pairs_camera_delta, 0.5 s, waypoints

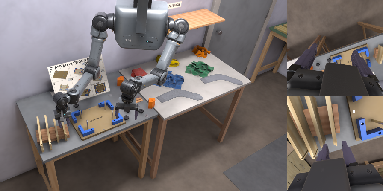R -495 181 1723, -8 76 64, 91 -20 35, 38. L -97 118 1563, -9 77 64, -100 -6 -6, 94. Base. Camera 1420, 8 -76 -64

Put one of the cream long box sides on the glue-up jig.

R: position x=-84 y=+40 z=-31 rotation rx=-0.6 ry=+1.5 rz=+1.7 | L: position x=+0 y=+0 z=+0 rotation rx=+0.1 ry=+0.0 rz=+0.0 | base forward=+0 left=+0 turn_left=+0.0
